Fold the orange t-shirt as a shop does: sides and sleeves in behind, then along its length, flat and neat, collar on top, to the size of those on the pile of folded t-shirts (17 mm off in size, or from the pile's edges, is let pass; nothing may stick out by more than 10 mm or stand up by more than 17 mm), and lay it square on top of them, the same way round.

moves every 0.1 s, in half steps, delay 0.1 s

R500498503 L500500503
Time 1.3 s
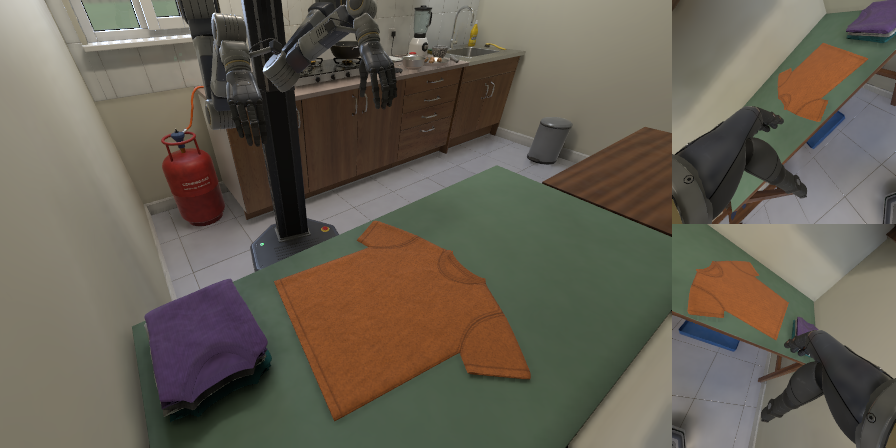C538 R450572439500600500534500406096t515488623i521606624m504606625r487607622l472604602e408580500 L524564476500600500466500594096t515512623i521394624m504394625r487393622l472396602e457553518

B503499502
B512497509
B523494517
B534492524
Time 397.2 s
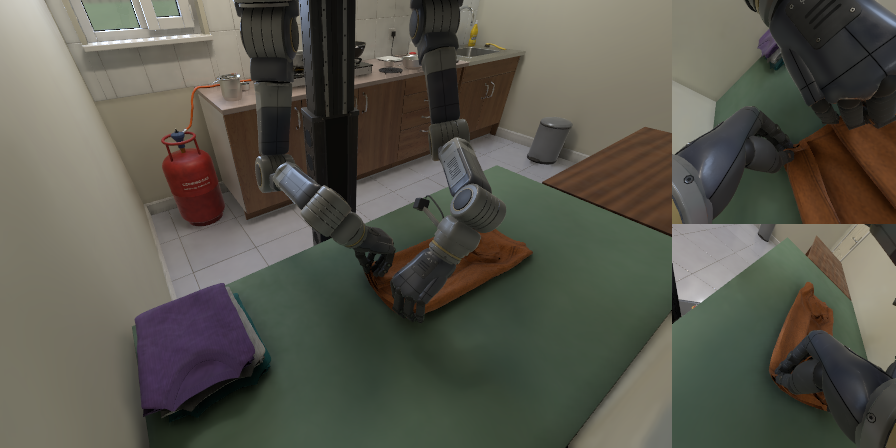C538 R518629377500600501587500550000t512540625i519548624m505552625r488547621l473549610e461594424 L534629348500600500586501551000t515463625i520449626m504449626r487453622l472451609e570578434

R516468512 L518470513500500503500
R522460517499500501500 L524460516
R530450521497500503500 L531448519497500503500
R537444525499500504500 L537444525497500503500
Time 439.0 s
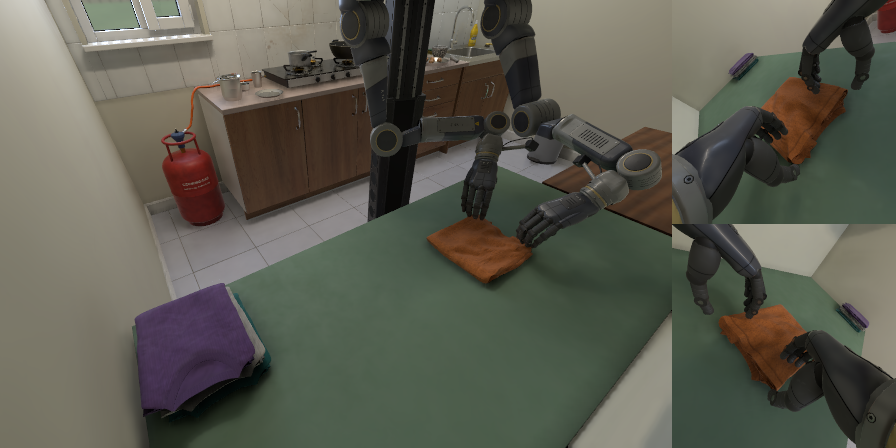C538 R602628428503599483453486413051t515513624i521579625m504581625r488581622l473583609e535590467 L623627399485599506598514515051t515486624i521420625m504420626r487419622l472418609e640577469

Rt500499500i500502500m500499500
R500500503 L499500501
R499504504m500501500 L499504501
R499508504t500499500 L499508501
R500512503 L500512503
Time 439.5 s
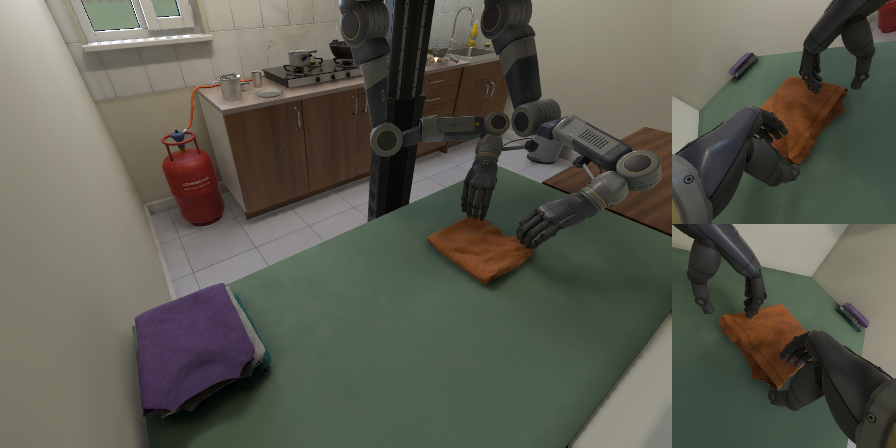C538 R602628428503599483453486413052t515513624i521580625m504580625r488581622l473583609e535590467 L623628399485599506598514515051t515486624i521420625m504420626r487419622l472418609e640577469

R502516504 L500516503
R502518504 L501518501
R500518506 L501516501
R500514506 L500514503
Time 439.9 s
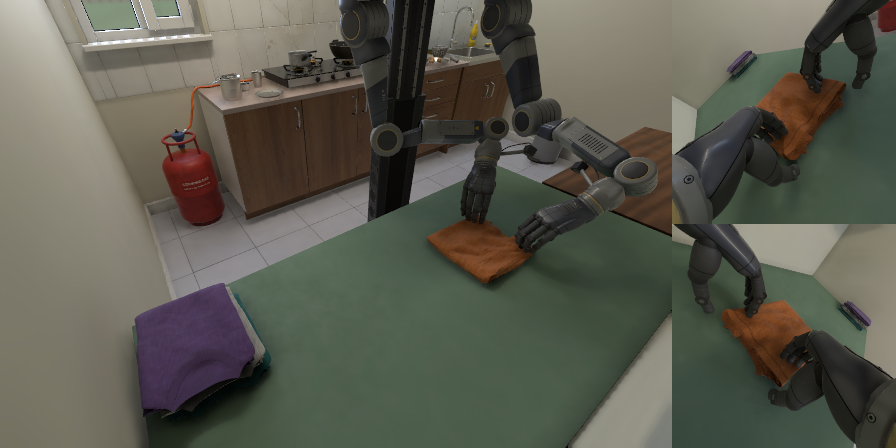C538 R602632429503599483453486413052t515513624i521580625m504581625r488581622l473583609e536590468 L624632399485599506598514515051t515486624i521420625m504420626r487419622l472418609e640577469

R500510503 L500510503
R500508503 L500506503
hold
hold
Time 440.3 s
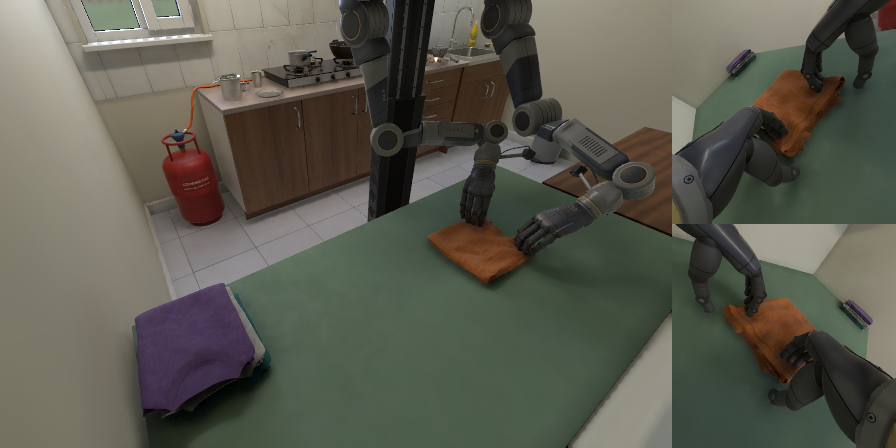C538 R603634430503598483453486413052t515513624i521580625m504581625r488581622l473583609e536590468 L624634399485599506598514515051t515486624i521420625m504419626r487419622l472418609e640576469

Rm500499500
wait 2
Lm500501499
R499502501 L497502503
L497504503
R499502501 L497506503
L497506500
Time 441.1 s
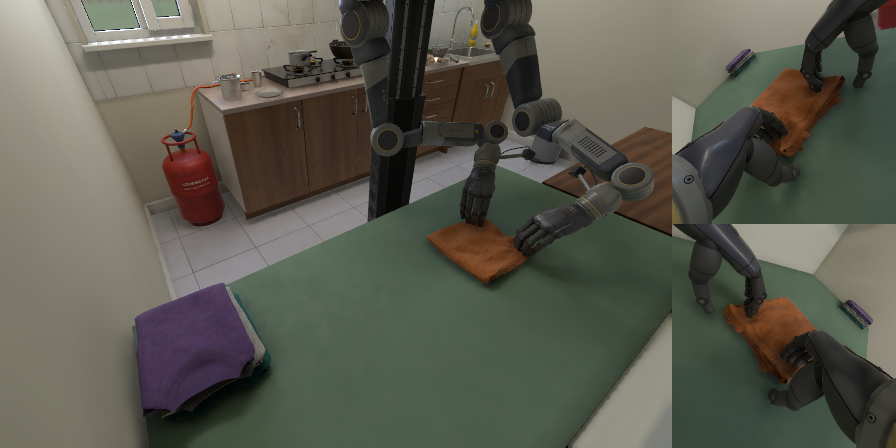C538 R603635430503598483453486413052t515513624i521580625m504580625r488581622l473583609e536590468 L624635399485599506598514515051t515486624i521420625m504420625r487419622l472418609e640576469

R497504500i500499500r499500499 L497506503
L497506503m500500501
Lt499500500
hold
R500504500r500500501
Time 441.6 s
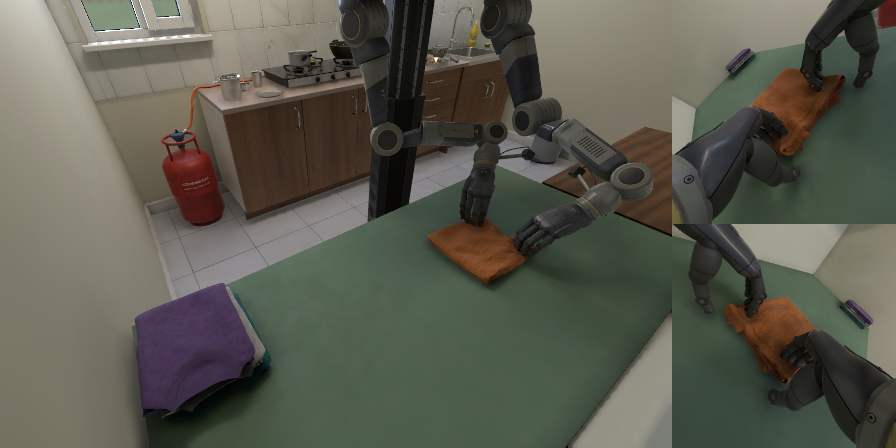C538 R603635429503598483453486413052t515513624i521580625m504580625r487581621l473583609e536590468 L624635399486599506598513515051t516487624i521420625m504420625r487419622l472418609e640576468

hold
Rr501500501 Lm499499500
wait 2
Ri501500500
R497504500 Lt498500501
Lm500499501
hold
Rr500499499 Lt498500500
Rt500503500i499498500m500499500r500494500l500493500 L497506503501502501500t499499499i500501500m500501500r500501500
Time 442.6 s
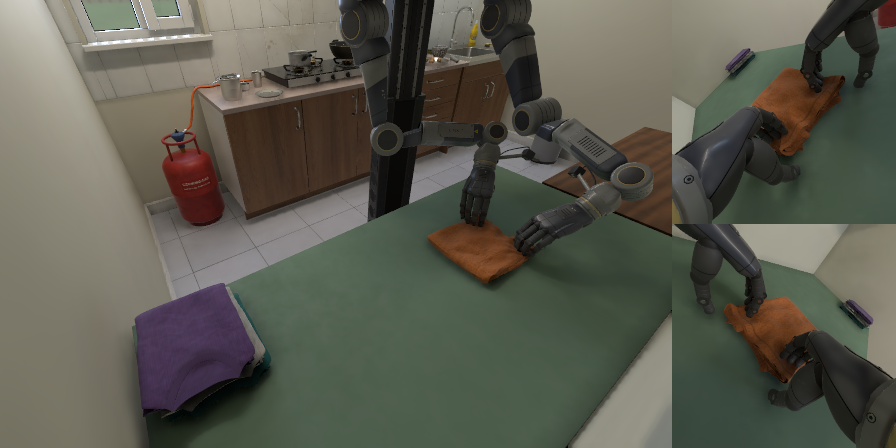C538 R603635429503598483453486413052t515513624i522580625m504580625r488581622l473583609e536590468 L624635399486599506598513515051t515486625i521420625m504420626r487419622l472418609e640576468

R499506499500502500500t500508500i499496500m500498500r500494500
R497504497t501515498i499492499m500496499 L496506502502502504500t500497500r500506500l500506500
Rt502525495i500488498m500493498r500497500 L493504502t500489499i500505499m500503499
R497504497499500501500t502521495i500488498m500492499r500496500l500497500 L493506502500500503500t501481497i500509499m500505499
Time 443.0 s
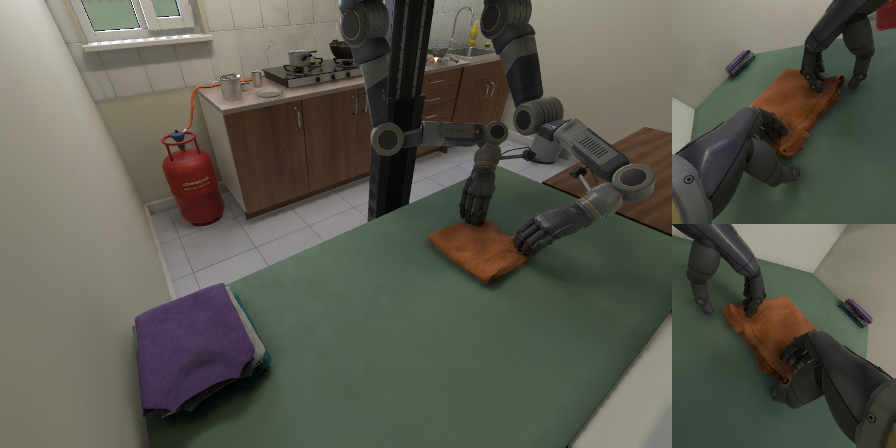C538 R603635429503599483452486413038t515523623i521575625m504578625r488576622l473577609e536590468 L624635399485599507598514514051t516487624i521421625m504421625r487423622l472421609e640575467

R496502499t499491502i500503501m500498501r500501500l500501500 L492506503t502471493i500514497m500508498r500502500l500502500
R496502499499500501500t499488504i500504502m500502502r500497500l500497500 L493502502500500503500t501479495i500512498m500508499r500504500l500504500
R496504499497500500500t499495503i500500501m500500501r500495500l500495500 L495500503t500488497i500509499m500508500r500506500l500505500
Rt501508499i500495499m500499500 L496502502i500506500m500508500r500507500l500506500
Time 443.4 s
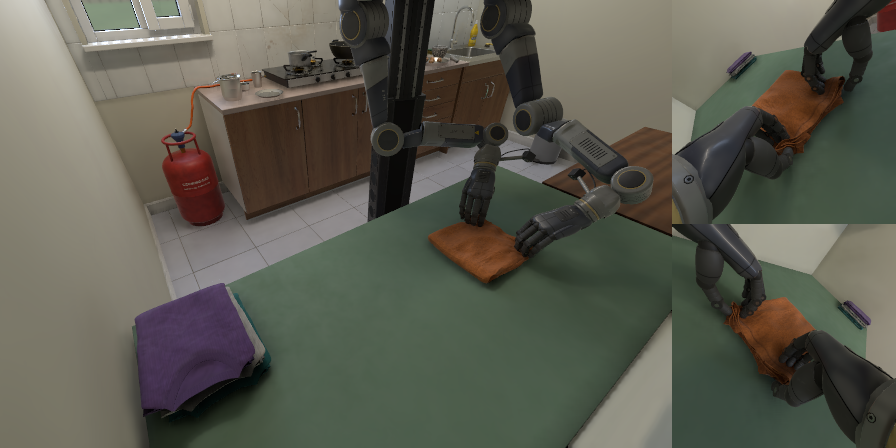C538 R602635428501598482452484414033t515525624i521572625m504574625r488573622l473574609e536590468 L623635399483598507598516514012t517459619i521436623m504428624r487428622l472426609e640575467

R497504497499500501500t501513497i500493499m500498500r500496500l500497500 L496504502499500501500t500501501i500503500r500506500l500506500
R496504496t501515495i500491498m500496499r500497500l500497500 L496504502t499503502i500501500m500505500r500506500l500506500
Rt501509497i500493499m500497500 L496506502501500501500t499506503i500499501l500505500
R496504499499500501500t501512496i500491498m500496500r500498500l500498500 L496506502501500501500r500503500
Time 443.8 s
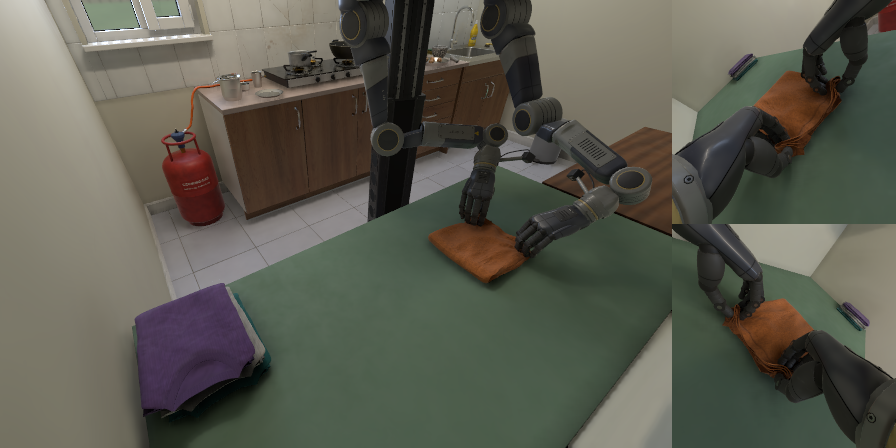C538 R602635427501598480452483414013t516539621i521564624m504570624r488567622l472569609e536590468 L622635399481598506597518514009t516460620i521439623m504433624r487436622l472434609e640575467

R497504497m500496500r499498500l500498500 L496504502r500502500l500502500
Rt501513495i500491497m500495499r499498500l500498500 L495504503500500500500t500496499i500503499m500504500r500503500l501502500
R496504499499500499500t501510496m500495499r500497500l500497500 L495506503t501494498
R496504499497500500500t501512495i499489497m500494499l500497500 L496506502501500501500t501487495i500507498m500505499
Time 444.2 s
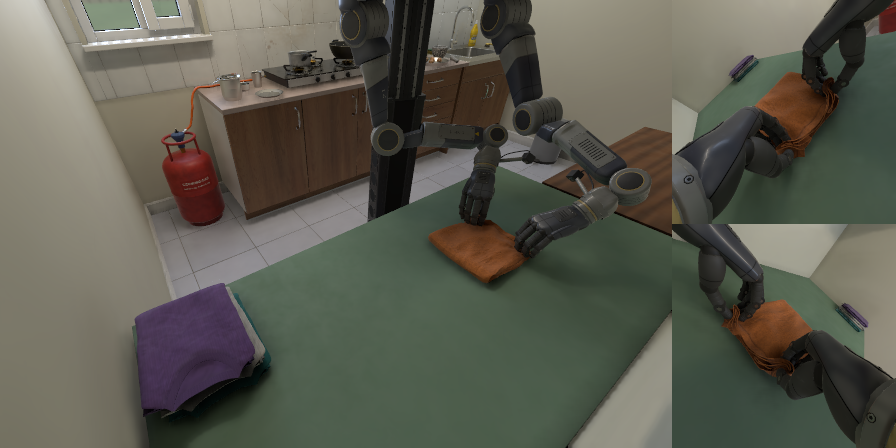C538 R601635427500598479452482414003t517545619i521561624m504566624r487565621l472567609e536590468 L621635399480598506597519514008t516461621i521440623m504436623r487439622l472437609e640575467

R496504499t501513495r500498500 L496504502500500503500t502484493i499509497m500506499l500501500
R497504497499500501500t501514494i499488496m500495499r500498500l500498500 Lt502484493i499509497m500506499
Rt501515493i500487496m500494499r500497500l500498500 L496506502t502484493i499510497m500506499r500501500l500501500
R496504499t501516493l500497500 L495506503501500501500i500511497l500502500
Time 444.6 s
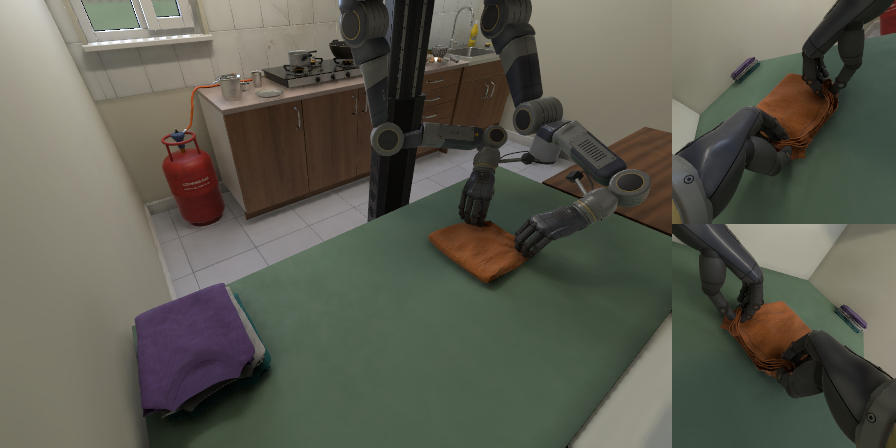C538 R601635426499597477453480414001t517546620i520561624m504564623r488561621l472564609e536590468 L620635398478597506597521514002t516457620i520441623m504439623r487440622l473438609e640575467

R496504499499500501500i500486495 Lt502483492i500512496m501506499r500502500l500502500
R497504497t501517492i499485495m500494498r500498500 L496504502i500513496m501506499r500502500l500502500
R496504496i499484494l500499500 L495504503500500500500l500502500
R494504498500500500500r500498500l500499500 L495506503t502482492i499514496r500501500
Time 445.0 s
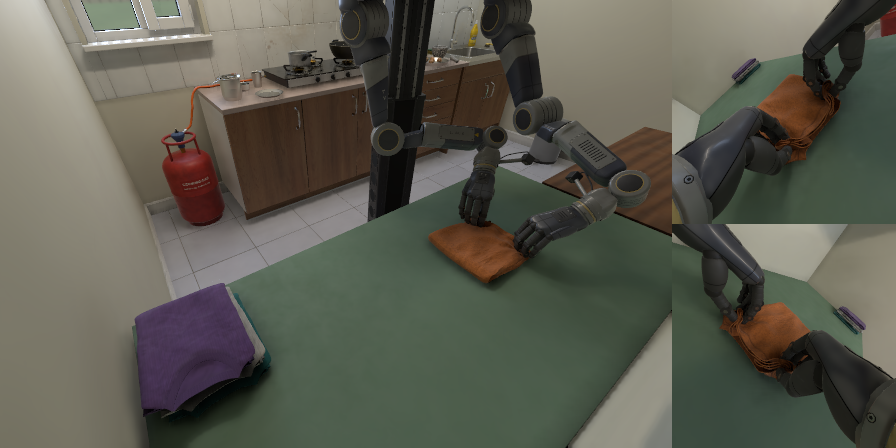C538 R601635426498597476453479414000t517546620i521561625m504562624r488559621l472561609e536590468 L620635398477597506597522513000t516456621i521441624m505442623r487443621l473440609e639575466

R494502498497500500500t501517491l500499500 L495506503501500501500i499514495m500505499r500501500l500502500
L495506503501500501500t502481491m500506499r500501500
R496504499 Lt502480491i499515495r500502500l500502500
R496504499 Lt502480490i499515494
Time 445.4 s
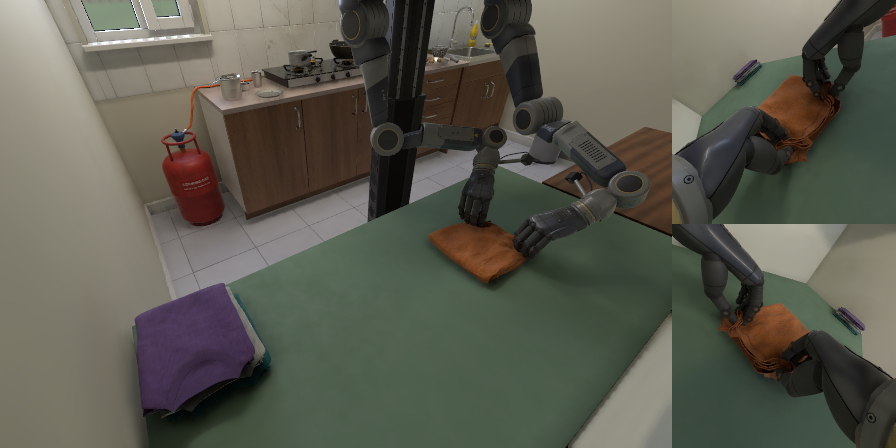C538 R601635425498597475453477415000t518546620i522561625m504561623r488557621l472560609e536590468 L619635398476597505596523514000t516457621i521441625m504443623r487445621l472443609e639575466

L497504503t502479490i499516494m500506498
Ll500501500
Lr500501500
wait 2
R496502499 L497504503i499517494
R496500499i499483494 L497500503
R496494499 L496496502m500506498
R496490499t501518491l501499500 L496492502t502478489m500507498r500501500l500501500
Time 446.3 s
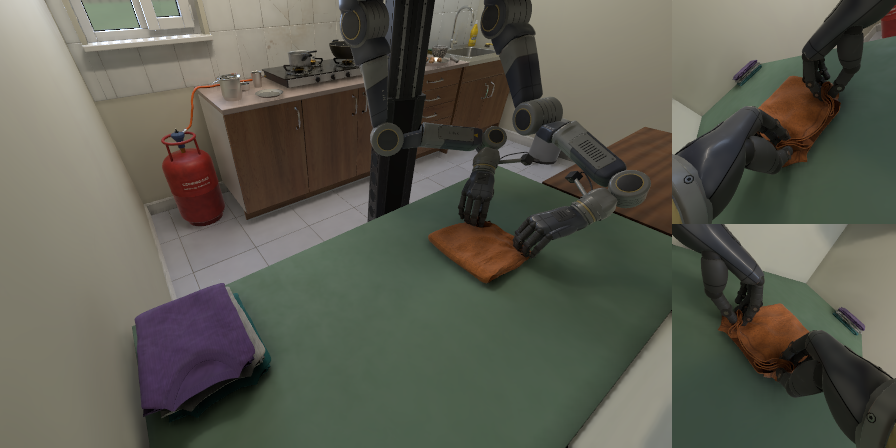C538 R600635425498597475453477415000t518546620i522561625m504561624r488557621l472560609e536590468 L619635398476597506596523514000t517457622i522441625m504444624r487446621l472444609e639575466

R497486500i498483494m500495498 L496486502t502477489i498517493
R497482500t500511495i498487495m500496499 L497482503r500501500l500501500
R497480500t499504499i499491497m500499500r500499500 L497480503r500501500l500501500
R497480500t499503499 L497480503t502477489i498518493m501507497
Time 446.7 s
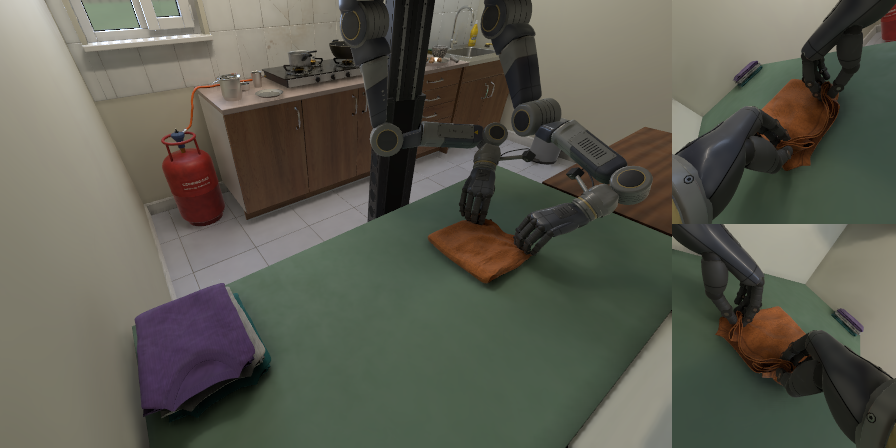C538 R600632425498597475453478415000t517546621i521561625m504561624r488557621l473559609e536590468 L619632398476597506596523514000t516457622i522441626m503445624r487447621l472445609e639576467

R497482500 L497482500
R497486500i499492498 L497486500r500501500
R499490501 L499488501t503477488l500501500
R499492501 L497492503
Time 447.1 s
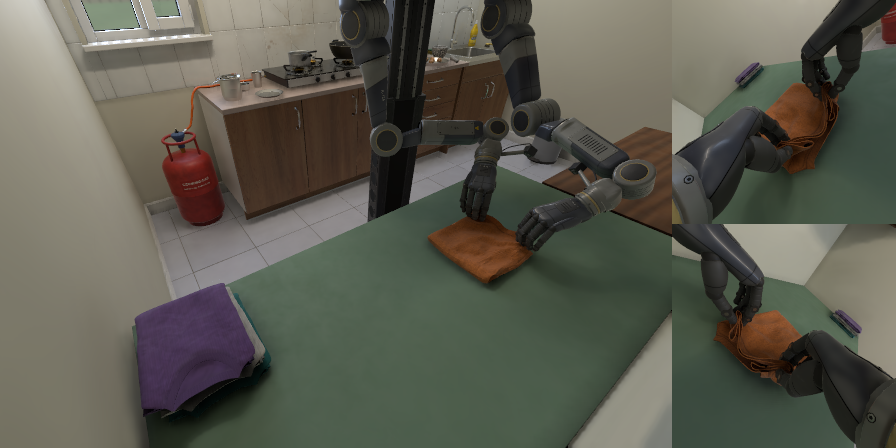C538 R600628424498597475453478415001t517544621i521560625m504561624r488557621l473559609e535590467 L618629398476597506596523514000t516456622i520441626m504445624r487448621l472446609e639576468

hold
hold
Rl500499500
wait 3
L499500501
L499504501
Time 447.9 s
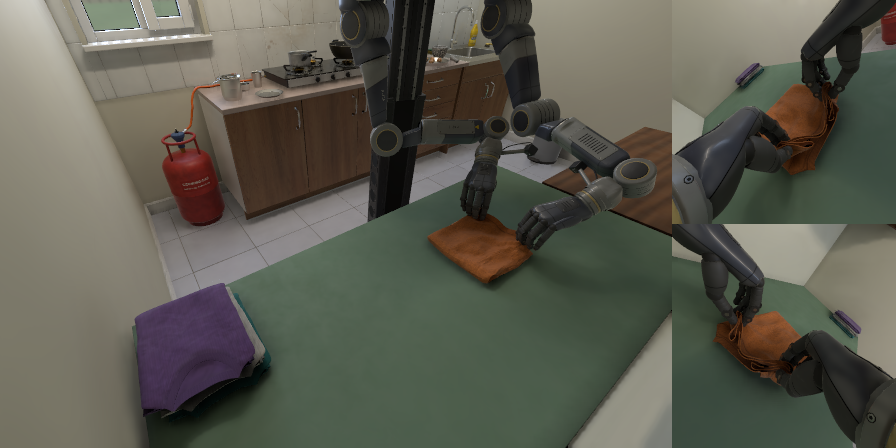C538 R600628424498597475453478415001t517544621i521560625m504561624r488557621l473558609e536590467 L618628398476597506596523514000t516456622i520441626m504445624r487449621l472447609e639576468

L496508502500500497500
L493512502
L493514502500498497500
L495516503500498497500
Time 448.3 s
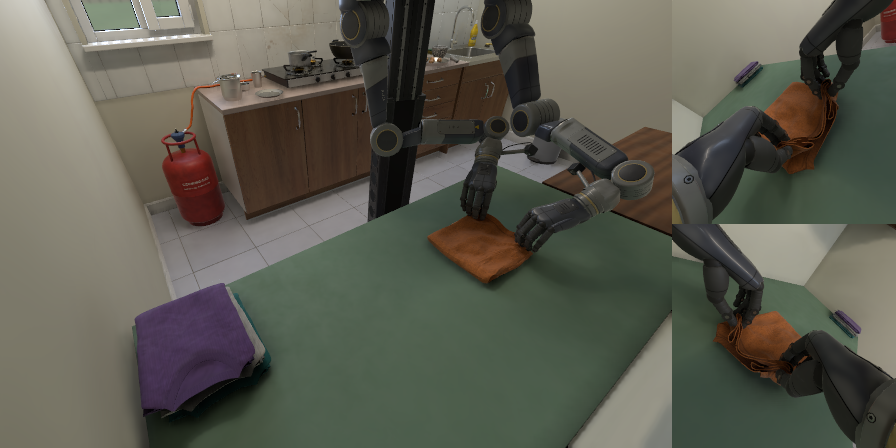C538 R600628424498597475453478415001t517544621i521560625m504561624r488557621l473558609e536590467 L618630398477597506597522514000t516456622i520441626m504445624r487449621l472447609e639576468

L495516503501500496500
L493514502
L494508500
L496504502499500499500
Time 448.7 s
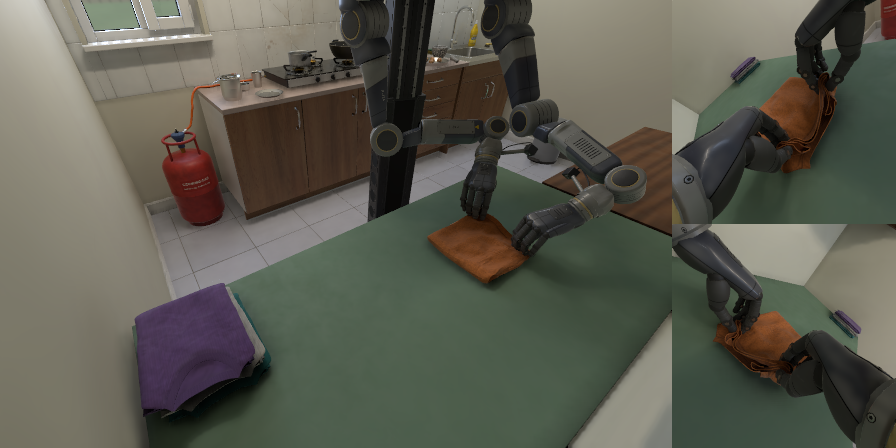C538 R600628424498597475453477415001t517544621i521560625m504561624r488557621l473558609e536590467 L617634398479598507597519514000t516456622i520441626m504445624r487449621l472447609e638576468

L500502503498500496500t502483493i500515495m500504499r500498500l500498500
L502502504501500493500t500498499i501506498m500499500r500494500l500494500
L503500503502500494500t499508502i501500499m500495501r500491500l500493500
L503500503502500494500t499510502i501499499m500495501l501494500
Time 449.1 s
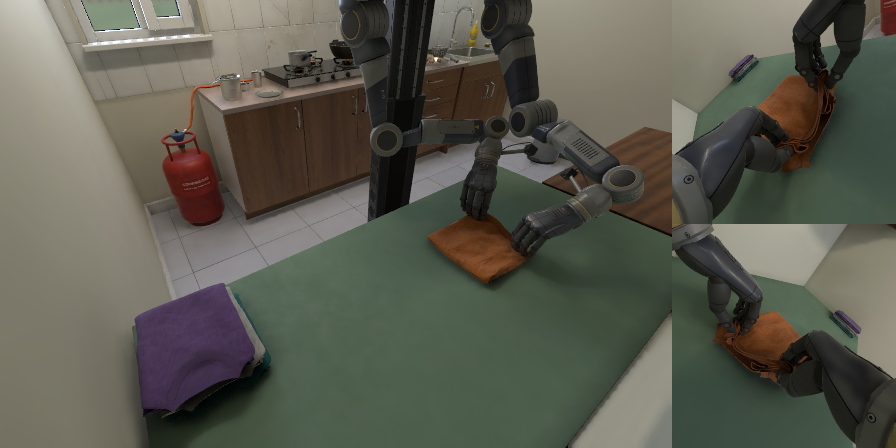C538 R600628425498597475453477415001t517544621i521560625m504561624r488557621l473558609e536590467 L617634398482598506598517514000t516457622i520441626m504444625r487447621l472445609e638577468

L503500503501500493500t499513502i500495500m500493501r500494501l500493500
L503500503500500494500t500508501m500493501r500496500l500495500
L503500503501500496500t500505500i500495500m500491501r500495500l500494500
L503498503501500496500m500492501r500496500
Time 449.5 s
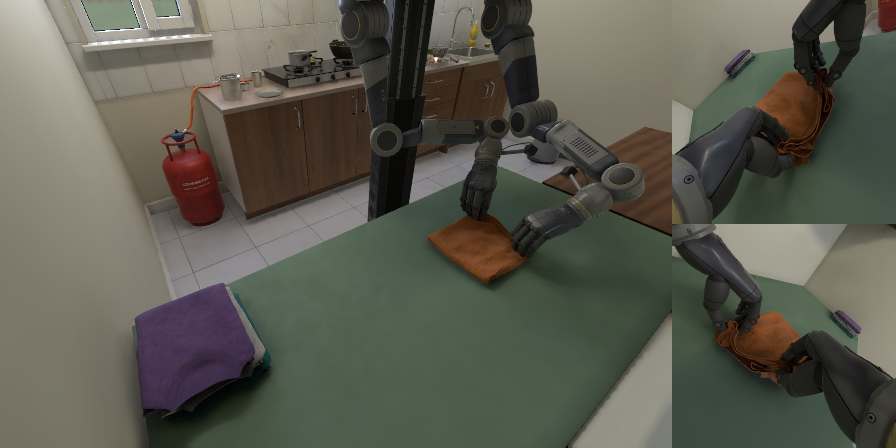C538 R600628424498597475453478415001t517544621i521560625m504561624r488557621l473558609e536590467 L618634398486599507598513514016t515470625i521438625m504438625r487438622l472436609e638577469

L501498501500500494500t500503500i500496500m500491501r500495500l500495500
L500500503500500494500t500504500i500496500m500492500r500496500l500496500
L502500504t500505500i500496500m500491500r500495500l500496500
L503498503501500499500t500504500i500496500m500492501l500496500
